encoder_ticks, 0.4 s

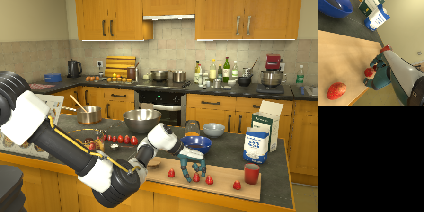R joints 10 42 77 -4 -76 63, 401 -647 32, -11 -21 -97, 36 -92 15, 27, tips 15 18 124, 15 76 125, 6 44 74, -10 40 66, -21 39 59. Torso joints 446. Base. Camera -546 -539 557, 97 3 -25, 3 -100 -1
2159,2526,2919,2000,1185,2763,27,15,18,124,15,76,125,6,44,74,-10,40,66,-21,39,59,446,0,0,2048

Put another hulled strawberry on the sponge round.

2158,2526,2918,2000,1187,2764,20,15,22,124,15,71,125,6,44,74,-10,40,66,-21,39,59,446,0,0,2048
